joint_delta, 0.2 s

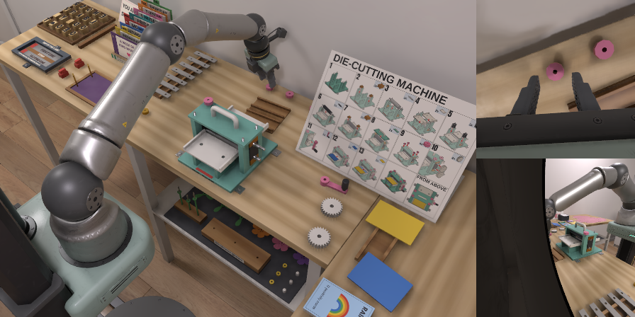R joints -15 67 -18 52 14 50 16, 784 73 45, 23 -6 -97, -26 -97 0, 42. Torso joints 530. Camera -168 -634 981, 50 45 -74, 63 -78 -5

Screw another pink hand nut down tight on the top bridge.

R505528502474501497503500
